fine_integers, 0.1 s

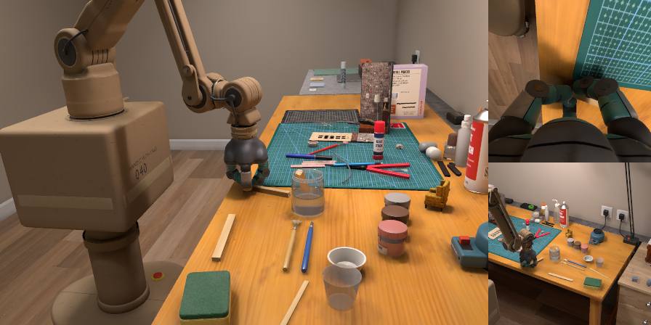R 494 -155 12, 0 1 -100, 94 -34 0, 7, tips 0 -7 106, 15 8 113, -15 9 113. Camera 688 -1022 388, -21 92 -34, 98 20 -6
49446,-15550,1196,-25715,-17997,-74,697,0,-731,10633,1450,837,11256,-1524,880,11292

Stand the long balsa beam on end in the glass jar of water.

49467,-15555,2357,-25558,-18220,236,0,0,-831,10732,799,465,10734,-855,498,10685
